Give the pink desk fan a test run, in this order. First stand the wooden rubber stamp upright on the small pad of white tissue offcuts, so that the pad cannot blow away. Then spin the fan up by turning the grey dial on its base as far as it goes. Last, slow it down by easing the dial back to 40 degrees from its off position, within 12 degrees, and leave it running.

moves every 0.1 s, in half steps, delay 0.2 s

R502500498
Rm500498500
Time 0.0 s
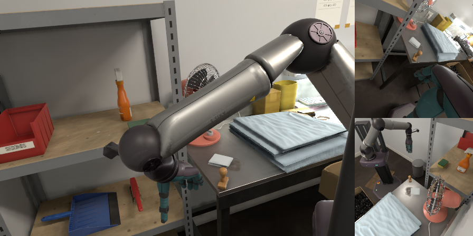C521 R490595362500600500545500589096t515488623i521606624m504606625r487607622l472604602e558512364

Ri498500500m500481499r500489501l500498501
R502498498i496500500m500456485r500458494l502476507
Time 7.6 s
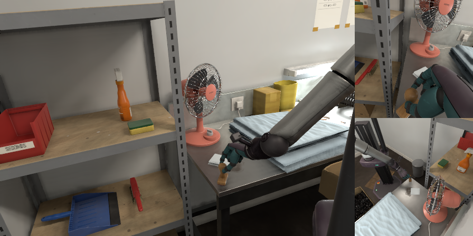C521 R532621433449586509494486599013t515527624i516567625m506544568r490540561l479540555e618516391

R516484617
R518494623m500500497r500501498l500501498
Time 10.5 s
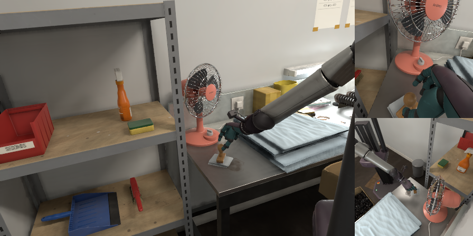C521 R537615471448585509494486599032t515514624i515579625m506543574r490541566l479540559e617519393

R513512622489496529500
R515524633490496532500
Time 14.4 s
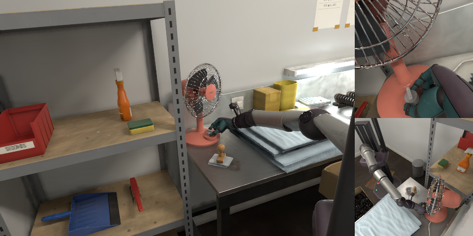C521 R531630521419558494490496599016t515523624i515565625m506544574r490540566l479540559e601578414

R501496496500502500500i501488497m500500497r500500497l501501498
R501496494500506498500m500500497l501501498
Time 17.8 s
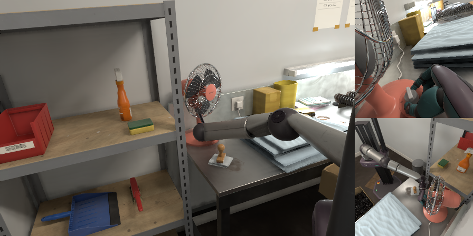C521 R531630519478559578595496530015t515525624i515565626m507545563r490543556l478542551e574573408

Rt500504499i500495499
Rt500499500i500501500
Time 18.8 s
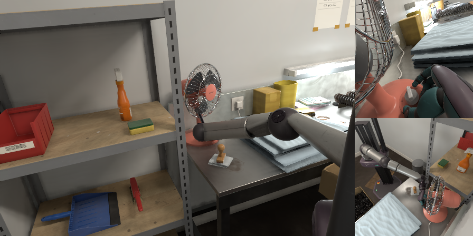C521 R531630519478559578595496530027t515518624i515577625m507543570r490542561l478540555e574573408

R506496499500480500500l500500502
R506496501500470500500r500500502
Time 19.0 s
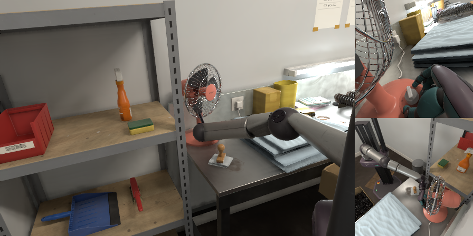C521 R531630518476559577595496532027t515518624i515576625m507544573r491540564l478540556e575572409

R508498500500460500500l500500502
R508498500500454502500r500501502l501499502
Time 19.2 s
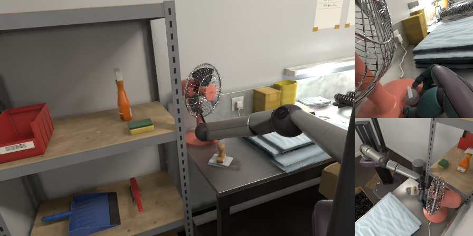C521 R531629519473559576593496537027t515518624i515576625m507544574r490539564l478540557e577571409

R508498500500452502500
R508498500500450500500m500500501e576476512
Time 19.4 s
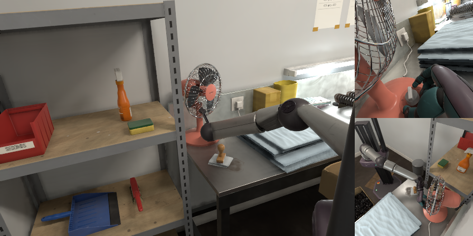C521 R531629519464559572588496547027t515518624i515576625m507544574r490540565l478540558e582567411

R508498500500450500500e571482509
R508498500500450500500
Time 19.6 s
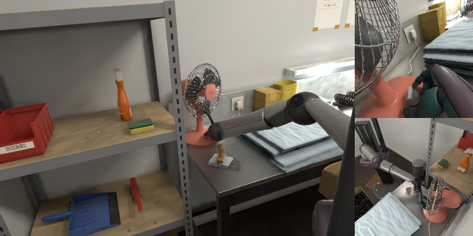C521 R531629519454559567581496559027t515518624i515576625m507544574r491540566l479539559e589563412

R506496501500452500500
R504496501500454500500
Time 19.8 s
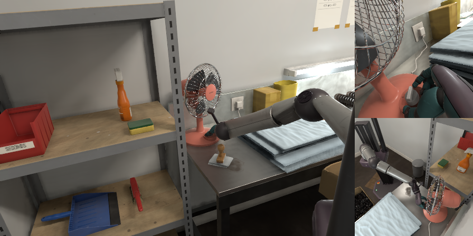C521 R531630519445559559571496570027t515518624i515576625m507544574r491540566l479539559e595561413

R504498501500460500500
R504498501500470500500
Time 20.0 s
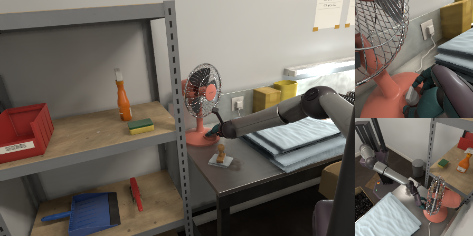C521 R531629519437559551561496579027t515518624i515576625m507544574r491540566l479539559e600560413

R504498499500482500500
hold
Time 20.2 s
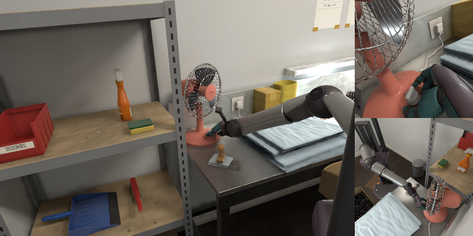C521 R531629519432559543551496586027t515518624i515576625m507544574r491540566l479539559e604560413

hold
hold
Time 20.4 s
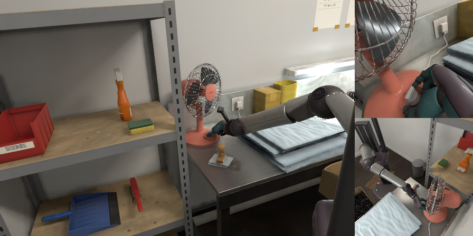C521 R532629519430559540547496588027t515518624i515576625m507544574r491540566l479539559e606560413

hold
Rt500502500i500498500
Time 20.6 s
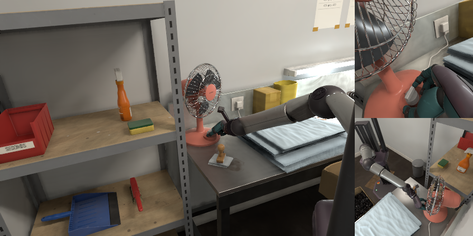C521 R532629519430559539546496589027t515518624i515576625m507544574r491540566l479539559e606560413

Rt500505500i500495500
hold
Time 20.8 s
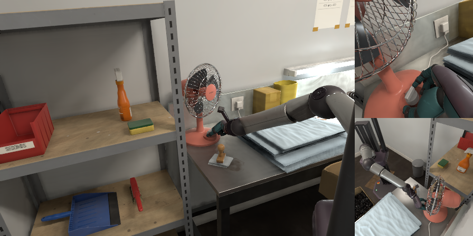C521 R532629519430559539546496589026t515518624i515576625m507544574r491540566l479539559e606560413

Rt500504500i500495500
Rt500504500i500495500
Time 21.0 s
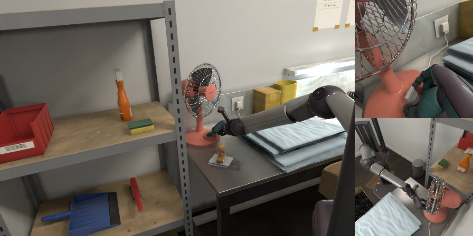C521 R532629519430559539546496589022t515521624i515573625m507544574r491540566l479539559e606560413

Ri500495500
Rt500504500i500495500
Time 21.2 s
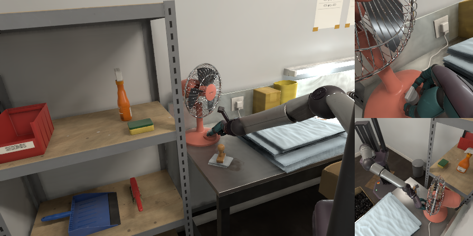C521 R532629519430559539546496589019t515523624i515570625m507544574r491540566l479539559e606560413

Rt500504500i500499500
Rt500501500i500498500
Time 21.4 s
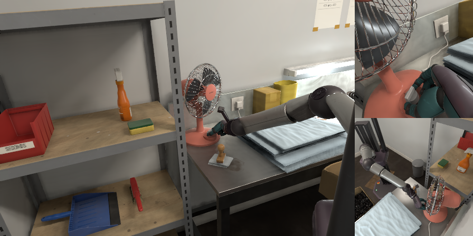C521 R532629519430559539546496588016t515525624i515568626m507544574r491540566l479539559e606560413

Rt500505499i501493499m500500499r500500498l500500499
Rt501509498i502489497m500500497r500500497l500500497
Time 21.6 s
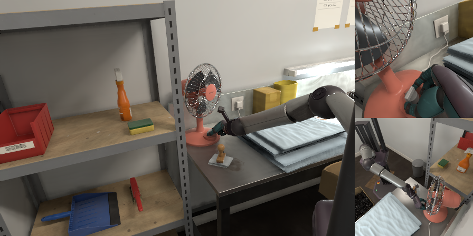C521 R532629519430559539546496589015t515526625i515568626m507544574r491540566l479539559e606560413

Rt501511497i502488496l501500497
Rt501512497i502487496m500500497r500500497
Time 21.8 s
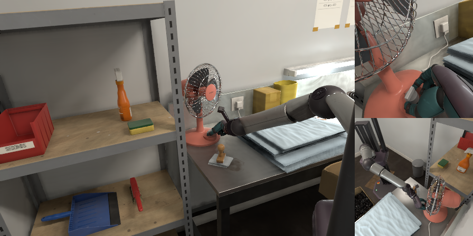C521 R532629519430559539546496588014t515526624i515567626m507544574r491540565l479539559e606560413

R501498496500502502500m500500497r499500497l501501497
R502498498500508502500m500500497
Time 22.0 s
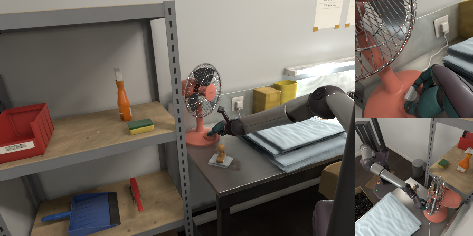C521 R532630519430559539546496588014t516526624i515566625m507544572r491540564l479539557e606560413

R499498496500520502500i501487497m500500497r500500497l500500498
R499498494500530500500m500500497r500501497l500500498
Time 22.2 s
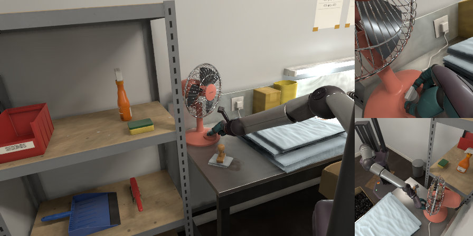C521 R532630519430559540547497588013t516527624i515566625m507544570r490540562l479539555e606560413

R498498492500540500500
R497500493500546500500i502488497m500500497r500501497l500501498
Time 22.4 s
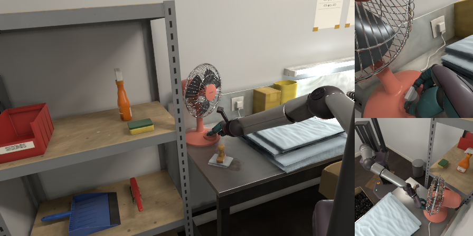C521 R532630519432558544552497585014t515526624i515566625m507544568r490540560l479539554e605560413

R497500493500548500500
R495498493500550500500m500500497r500501498l500501499
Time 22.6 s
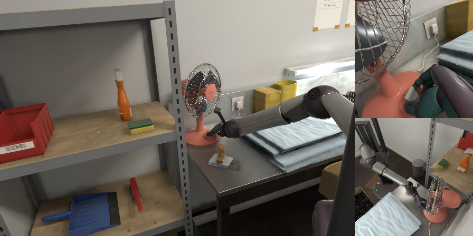C521 R532630519437559551562497579014t515526624i515566625m507544566r490541559l479540553e602560413

R495498493500550500500
R495498493500550500500
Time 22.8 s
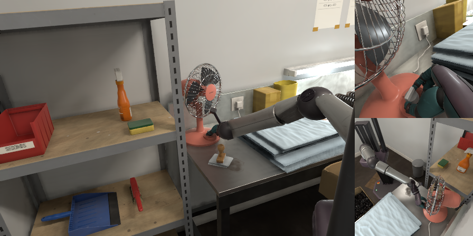C521 R531630519445558560572497569014t515526624i515566625m507544565r490541557l479540552e597560413

R495498493500548500500m500501499r499501499l500501499
R495498495500548500500
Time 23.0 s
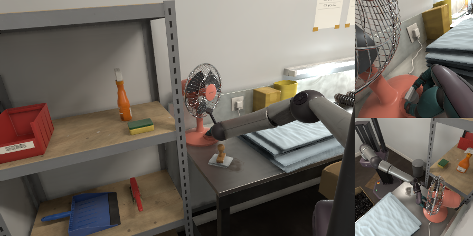C521 R531630519456558568583497555014t515526624i515566625m507544563r490542556l478541551e589563412

R495498495500540500500
R497498494500530500500
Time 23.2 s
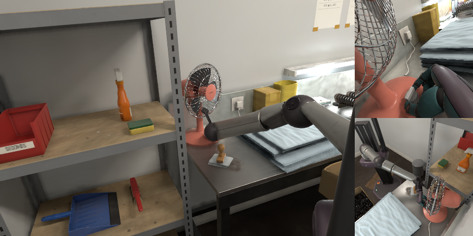C521 R531630519464559572588497547014t515526624i515566625m507545563r490542556l478541551e586565411

R499498496500518500500
R499498496500510500500
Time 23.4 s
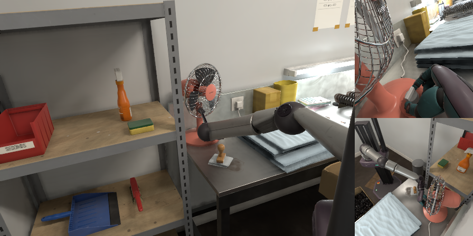C521 R531630519472559576593497536014t515526624i515566625m507545562r490543556l478542551e579569410

hold
R502498498
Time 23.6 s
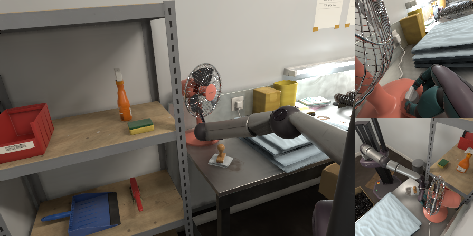C521 R531630519476559577595497532014t514526624i515566626m507545562r490543556l478542551e576572409

hold
hold
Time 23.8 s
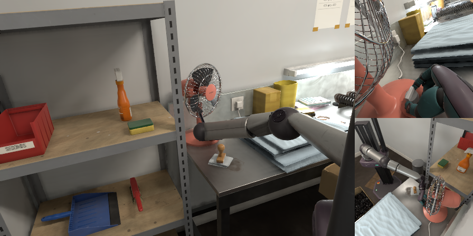C521 R531630519477559577595497531014t514527624i515566626m507545562r490543556l478542551e575572409

hold
hold
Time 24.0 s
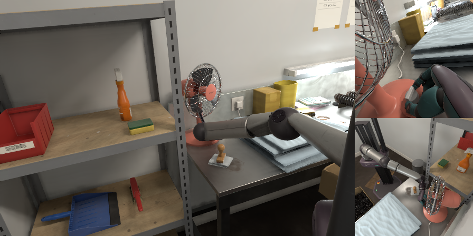C521 R531630519477559577595497531014t514527624i515566626m507545562r490543556l478542551e575573409

hold
hold
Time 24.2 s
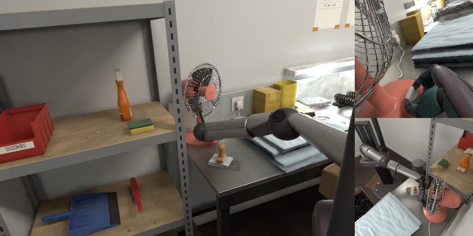C521 R531630519477559577595497531014t514527624i515566626m507545562r490543556l478542551e575573409

R502498498500496500500t503512498r500501500
R504498497500490500500
